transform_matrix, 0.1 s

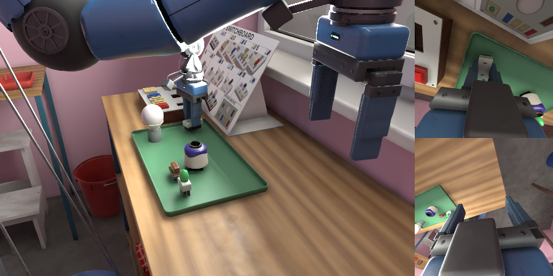R 570 -295 279, 0 0 -100, 0 -100 0, 94. L 456 283 41, -1 1 -100, 43 -90 -1, 27. Base. Camera 356 -625 457, 14 87 -46, 99 -17 -2
right matrix: 1.000 0.000 -0.001 0.570 0.000 -1.000 0.000 -0.295 -0.001 0.000 -1.000 0.279; gripper: 0.094
left matrix: 0.903 0.430 -0.006 0.456 0.430 -0.903 0.009 0.283 -0.001 -0.010 -1.000 0.041; gripper: 0.027
base: 0.000 0.000 0.000

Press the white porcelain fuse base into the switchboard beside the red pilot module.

right matrix: 1.000 0.000 0.000 0.570 0.000 -1.000 0.000 -0.295 0.000 0.000 -1.000 0.279
left matrix: 0.912 0.410 -0.005 0.455 0.410 -0.912 0.009 0.295 -0.001 -0.010 -1.000 0.064; gripper: 0.000
